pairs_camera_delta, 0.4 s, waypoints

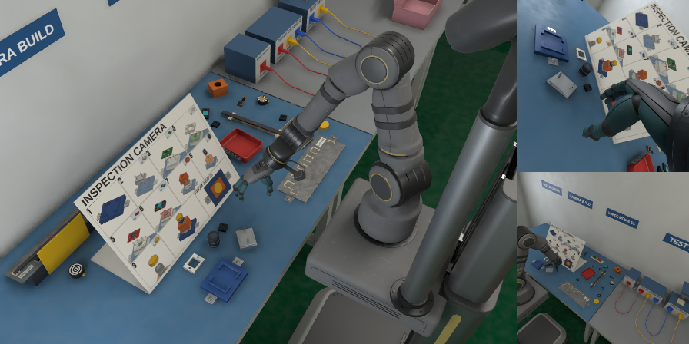R -8 59 1296, 0 66 75, -98 15 -13, 60, tips 13 3 105, 18 76 106, 3 76 105. Base. Camera 1092, 0 -67 -75

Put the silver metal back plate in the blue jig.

position x=-40 y=+3 z=-4 rotation rx=+0.0 ry=-1.8 rz=-2.1 grip=+1 thumb thumb_x=+0 thumb_y=+0 thumb_z=+0 index index_x=+0 index_y=+0 index_z=+0 middle middle_x=+0 middle_y=+0 middle_z=+0 | base forward=+0 left=+0 turn_left=+0.0
